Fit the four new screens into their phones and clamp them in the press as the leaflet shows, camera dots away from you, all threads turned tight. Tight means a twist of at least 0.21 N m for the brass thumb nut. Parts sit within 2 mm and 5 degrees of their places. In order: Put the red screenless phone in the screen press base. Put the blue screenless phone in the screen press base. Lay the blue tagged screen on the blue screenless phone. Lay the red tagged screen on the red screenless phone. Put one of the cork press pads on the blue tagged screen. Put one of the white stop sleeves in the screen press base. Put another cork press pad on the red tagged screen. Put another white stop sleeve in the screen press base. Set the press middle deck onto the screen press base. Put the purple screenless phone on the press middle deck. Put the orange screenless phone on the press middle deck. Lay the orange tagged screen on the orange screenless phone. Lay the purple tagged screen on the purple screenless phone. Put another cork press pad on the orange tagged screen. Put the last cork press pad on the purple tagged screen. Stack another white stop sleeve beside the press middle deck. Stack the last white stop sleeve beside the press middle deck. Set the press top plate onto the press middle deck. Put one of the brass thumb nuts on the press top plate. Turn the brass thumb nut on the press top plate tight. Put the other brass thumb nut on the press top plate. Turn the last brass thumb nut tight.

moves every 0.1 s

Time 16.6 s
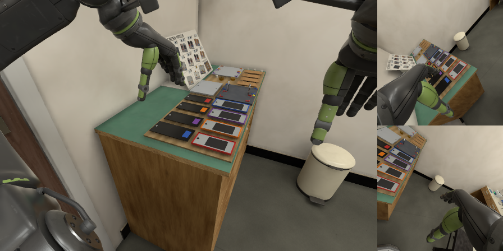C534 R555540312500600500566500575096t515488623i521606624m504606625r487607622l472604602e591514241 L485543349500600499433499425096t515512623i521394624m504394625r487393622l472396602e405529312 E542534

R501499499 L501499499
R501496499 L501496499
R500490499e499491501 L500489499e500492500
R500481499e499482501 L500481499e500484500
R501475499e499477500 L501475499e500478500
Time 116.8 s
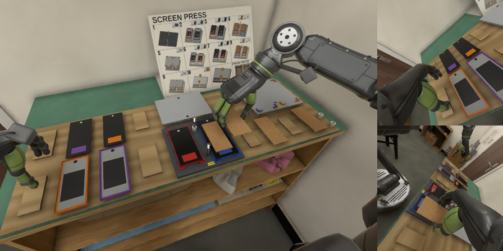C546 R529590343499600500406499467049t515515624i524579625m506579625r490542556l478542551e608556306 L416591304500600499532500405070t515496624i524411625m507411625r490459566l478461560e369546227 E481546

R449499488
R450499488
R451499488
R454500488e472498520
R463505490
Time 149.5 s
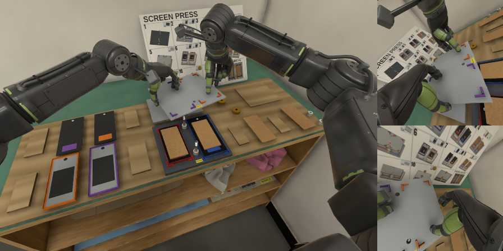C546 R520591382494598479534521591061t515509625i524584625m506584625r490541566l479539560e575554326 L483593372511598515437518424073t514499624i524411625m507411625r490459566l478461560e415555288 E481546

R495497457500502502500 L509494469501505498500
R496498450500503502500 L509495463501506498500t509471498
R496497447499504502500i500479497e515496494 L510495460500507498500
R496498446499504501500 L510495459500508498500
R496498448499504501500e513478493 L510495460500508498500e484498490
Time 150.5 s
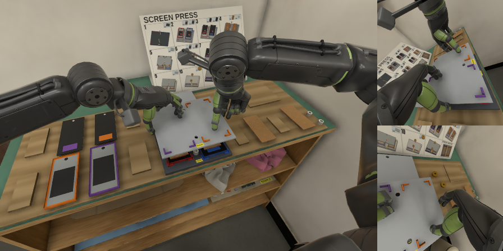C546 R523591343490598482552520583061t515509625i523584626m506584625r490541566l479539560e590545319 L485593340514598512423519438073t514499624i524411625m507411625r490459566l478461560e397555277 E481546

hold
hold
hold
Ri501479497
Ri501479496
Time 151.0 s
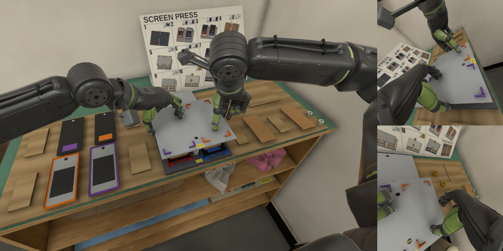C546 R523591342490598482552521583061t515509625i523585626m506584625r490541566l479539560e590544319 L485593340514598512423518439073t514499624i524411625m507411625r490459566l478461560e397555277 E481546

hold
hold
R493500498499497502500 L507498500499500498500
R493503499498497502500i502479497 L508501500
R493504499 L508502500499499498500
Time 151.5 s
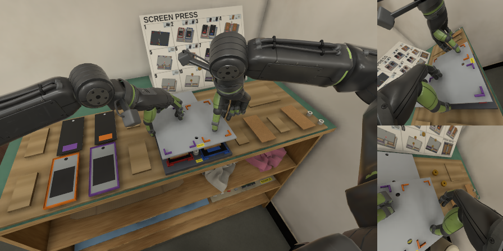C546 R523593343490597480552523582061t515509625i524585625m506584625r490541566l479539560e590545319 L485594340514598510423517439073t514499624i524411625m507411625r490459566l478461560e397556277 E481546

R493504498499496501500 L507502500
R492504497 L507501500
R492503496500497502500i501478498 L507501500500500499500
R492503496 L507500499
R492503497 L506500499
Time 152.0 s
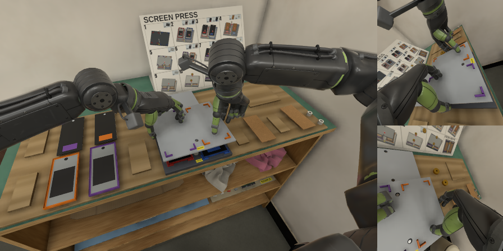C546 R523596343490597479552523582061t515509625i524585625m506584625r490541566l479539560e590546319 L485597340513599509423516438073t514500624i524411625m507411625r490459566l478461560e398557278 E481546

R492501497 L506499499
Ri500477498
Ri500477497
hold
hold
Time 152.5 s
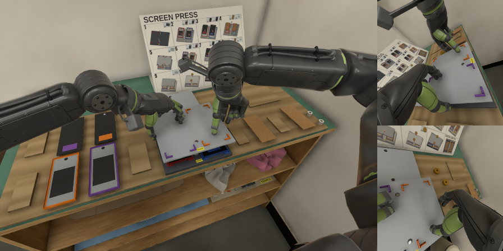C546 R523596343490597479552523582061t515509625i524585625m506584625r490541566l479539560e590546319 L485598340513599509423516438073t515499624i524411625m507411625r490459566l478461560e398558278 E481546

Ri500476497
hold
R492498497
R492502497 L507500499
R492508496 L507505499
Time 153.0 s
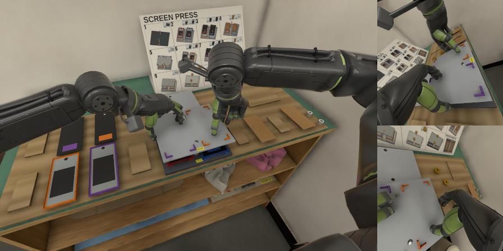C546 R523598343490597479552523582061t515509625i524585625m506584625r490541566l479539560e590547319 L485599340513599509423516438073t515500624i524411625m507411625r490459566l478461560e398558278 E481546

R492511496 L507508499
R493511496 L507509500
R493510496 L507508499
R492508496 L507506499
R492505496 L506502499
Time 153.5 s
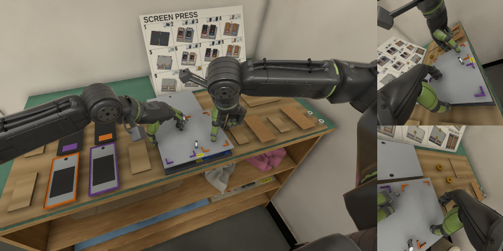C546 R523604343490597479552523582061t515509625i524584625m506584625r490541566l479539560e590550319 L485606340513599509423516438073t515500624i524411625m507411625r490459566l478461560e398562277 E481546

hold
L507495499
R492497497i501477496
hold
hold
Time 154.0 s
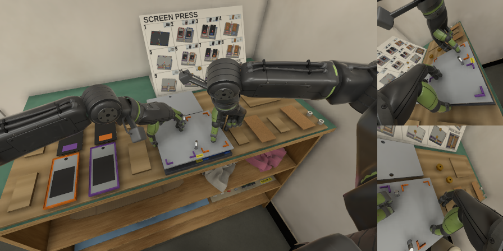C546 R523604343490597479552523582060t515509625i524583625m506584625r490541566l479539560e590550319 L485606340513599509423516438074t515500624i524411625m507411625r490459566l478461560e398562277 E481546

Lt508469498
hold
hold
Ri501479497
L507495499
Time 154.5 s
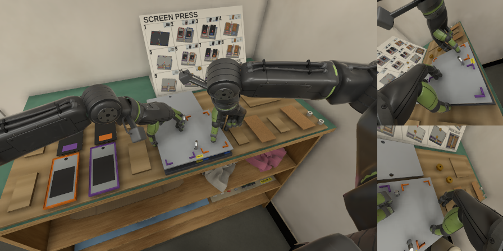C546 R523604343490597479553523582060t515509625i524583625m506584625r490541566l479539560e590550320 L485606340513599509423516438073t514499624i524411625m507411625r490459566l478461560e398562277 E481546

R493498497 L505495499
R494498498 L504496498
R496499499 L503497498t509470498
R496499500i500480497 L501497498t509471498
R497499500 L501497497
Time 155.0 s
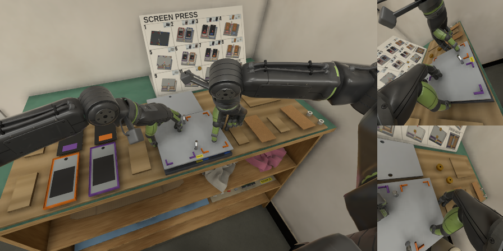C546 R524605344490597479552523582059t515509625i524580625m506584625r490541566l479539560e591551319 L484606340514599509423516438068t516494625i524411625m507411625r490459566l478461560e397563276 E481546

R497499500i500484498 L500497497t508475498
R498499500 L499497497t507477498
R499498501i500488498 L498496497t506480498
R500497502i500490499 L497496496t505483498
R501496502i500493499 L496495496t504487499
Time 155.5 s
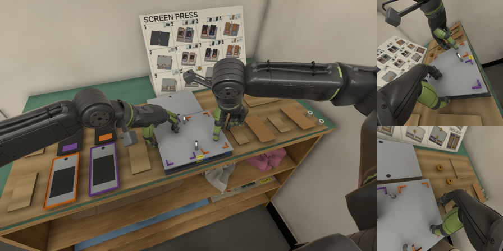C546 R525605345490597479551524583056t515509625i524574625m506584625r490541566l479539560e592551318 L482606339514599509423517438059t519485625i524411625m507411625r490459566l478461560e395563274 E481546

R501491502i500496500 L497490497t503491499
R501485502i500499500 L497485497t501495499
R503481502i500506501 L495481497t499501500
R504480502i500511501e502489497 L493479497t495514501e495488496
R503482502i499511501 L495481497t495516501e497488498
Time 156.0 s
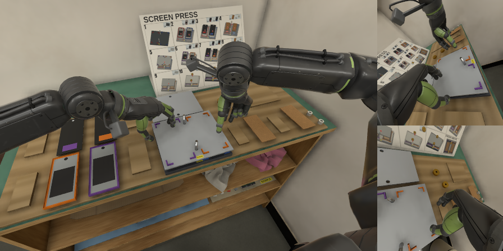C546 R527597347489597479550524583058t515509625i524579626m506584625r490541566l479539560e594548317 L479598338515598510424518438060t518486625i524411625m507411625r490459566l478461560e392559273 E481546

R501486500i499507500 L496487497t496513500
R500492500 L497493499
L498498499
hold
hold
hold
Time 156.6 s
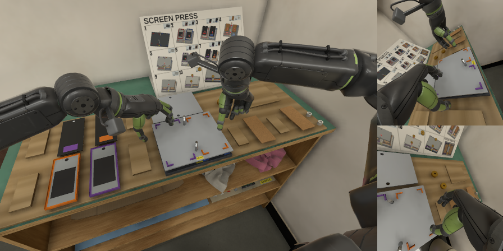C546 R527596347489597479550524583060t515509625i523584626m506584625r490541566l479539560e594546317 L478597337515598510424518438069t515495625i524411625m507411625r490459566l478461560e392559273 E481546

R503499499501492500500t500499500i500501500m500501500 L492499494500502500500t500507500i500494500m500494500
R506500500503484500500 L482500489499505502500
R510500501505478501500 L470502483499508504500
R511500501506473501500 L462502479498511505500t500501500
R512500501507470501500 L456503476497513505500
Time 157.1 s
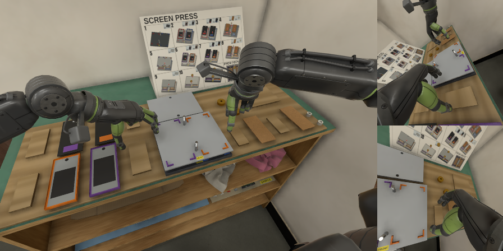C546 R531597348494598482521519596062t515508625i523585626m506585625r490541566l479539560e603549311 L467598331511599507416513447082t515502625i524405625m507405625r490459566l478461560e385559265 E481546

R512499502507470501500 L454503475497513505500
R512499502506471501500 L456503476497513506500e483498475
R512500502506471501500 L459504478497512506500
R513501502506470501500 L468510483498509504500
R513501502507470501500 L479515489499506502500
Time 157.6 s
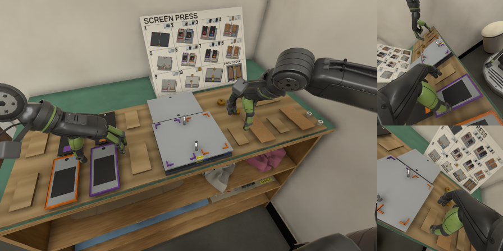C546 R538597350500600492466507594062t515508625i523585626m506585625r490541566l479539560e615552297 L445601320503600501406503466082t515502625i524405625m507405625r490459566l478461560e377560253 E481546

R514501501506470501500 L489517494499503502500
R514500502505470501500 L496514497499501501500
R514500503504470501500 L499509499
R513500503502470501500 L500504499
R513500502500469500500
